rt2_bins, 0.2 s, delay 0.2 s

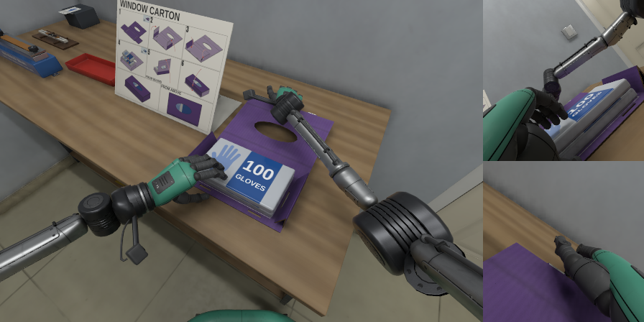R 736 -118 1, 38 6 -92, 88 -34 34, 0, tips 64 95 79, 23 80 105, 4 85 111, -13 79 106, -32 68 91. L 412 67 43, 39 -59 -71, -39 60 -70, 53, tips 15 -13 124, 21 -81 125, 4 -81 125, -13 -81 122, -27 -83 109. Base. Head 0 44. Camera 132 0 477, 63 0 -78, 0 -100 0

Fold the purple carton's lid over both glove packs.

0 120 132 128 128 128 128 255 128 128 128 128 128 128 128 128 128 128 128 128 128 128 128 128 128 127 128 127 128 115 128 128 128 128 128 128 128 128 128 128 128 128 128 128 128 128 128 128 128 128
